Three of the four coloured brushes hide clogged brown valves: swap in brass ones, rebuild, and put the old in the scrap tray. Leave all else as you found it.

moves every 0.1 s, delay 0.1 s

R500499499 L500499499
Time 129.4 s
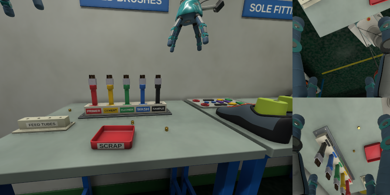C513 R534477352500600500412500452126t500427623i572500623m500572623r428500623e594437315 L427465308501600500588499548126t500573623i573500623m500427623r427500623e410425238 E472513

hold
Re501498500 Le499498500
R501499499e502495500 L501499499e498495500
Re502493500 Le497493499
Re502492501 Le496491499
Re502489501 Le495489500
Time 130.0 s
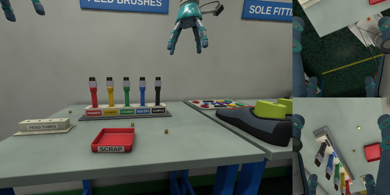C513 R534480352500600500412500452126t500427623i572500623m500572623r428500623e595438315 L427468308501600500588499548126t500573623i573500623m500427623r427500623e409427238 E472513

Re503487501 Le495488500
Re502487501 L500500499e495487500
R500500499e502487501 L500500499e495487500
Re502486502 Le495487500
R501499500e502486502 Le495486501
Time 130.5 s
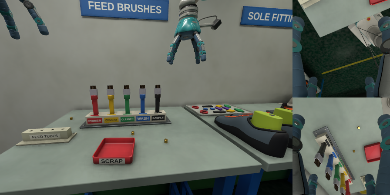C513 R533490352500600500412500452126t500427623i572500623m500572623r428500623e596442316 L427478308501600500588499548126t500573623i573500623m500427623r427500623e406430238 E472513

Re502485502 Le495486501
Re501485502 Le496485501
Re501485502 Le496486501
Re500487502 L500498499e497488502
R500498499e500489502 Le497490502
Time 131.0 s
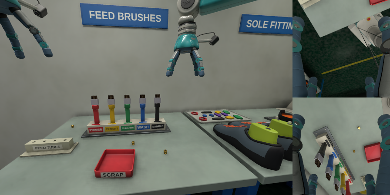C513 R534502353500600500412500452126t500427623i572500623m500572623r428500623e597445317 L427490308501600500588499548126t500573623i573500623m500427623r427500623e404434239 E472513

Re500491502 Le498492501
Re500493501 Le499494501
L501498499
Re500498501 Le500498501
hold
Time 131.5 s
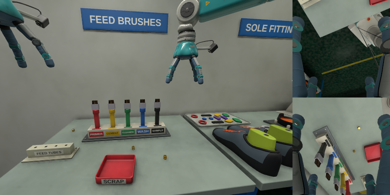C513 R533507352500600499412500452126t500427623i572500623m500572623r428500623e596446318 L427495308501600500588499548126t500573623i573500623m500427623r427500623e403435239 E472513

hold
hold
hold
E504503
E523519
E555544
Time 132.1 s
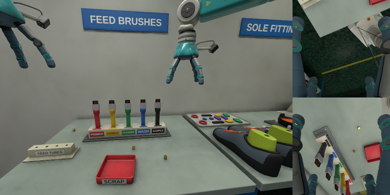C513 R535507352500600499412500453126t500427623i572500623m500572623r428500623e597446317 L428495309501600500588499547126t500573623i573500623m500427623r427500623e403435240 E472513

L500498499 E588572
E611591
E618596
E606586
E576561
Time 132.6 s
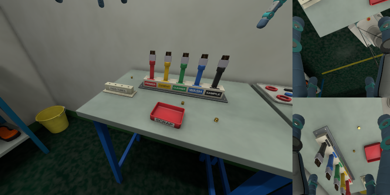C537 R590498322500600500400500501126t500427623i572500623m500572623r428500623e628437260 L475486335501600500600499499126t500573623i573500623m500427623r427500623e421426287 E501537

hold
hold
hold
hold
hold
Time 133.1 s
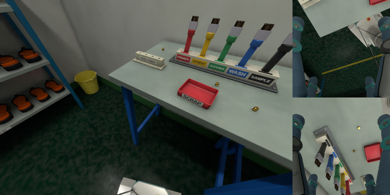C546 R607495303500600500402500521126t500427623i572500623m500572623r428500623e632433235 L497483339501600499598499478126t500573623i573500623m500427623r427500623e434422303 E512546

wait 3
R497500499500499501500
R492504500500498502500
R487508500499496504500
R481511500499494507500
R476514499499493510500
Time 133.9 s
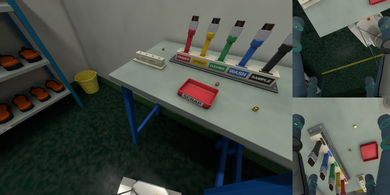C546 R603498303495600498402495517126t500427623i572500623m500572623r428500623e632434237 L497483339501600499598499478126t500573623i573500623m500427623r427500623e434422303 E512546

R470516498499492512500e502514508
R465518497499492514500e503519509
R461520496499491516500
R457520494499491519500
R451519492499491521500
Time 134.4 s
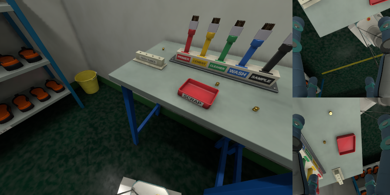C546 R584508302470595493405470502126t500427623i572500623m500572623r428500623e633442241 L497483339501600499598499478126t500573623i573500623m500427623r427500623e434422303 E512546

R449516490499492523500e502529510
R447514488499493525500e503534508
R447510487500495527500e502537507
R447505487500497528500
R449501487500500529500
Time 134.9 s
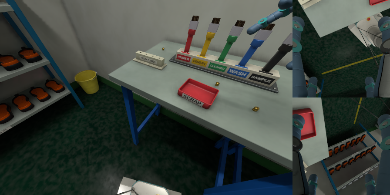C546 R555515296432572485428431492126t500427623i572500623m500572623r428500623e633458247 L497483339501600499598499478126t500573623i573500623m500427623r427500623e434422303 E512546

R452496489500503530500
R457491491499506530500
R463488494499509530500
R470486498498512528500
R477485501497515527500
